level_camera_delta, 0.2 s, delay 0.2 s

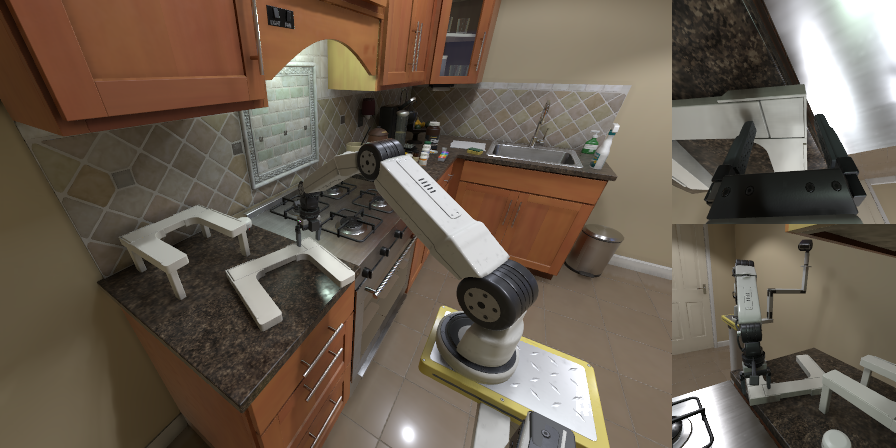R -96 516 776, -6 100 -6, 78 8 62, 68. Camera 557, 0 50 86, 100 0 0

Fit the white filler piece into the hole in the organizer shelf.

R500489499
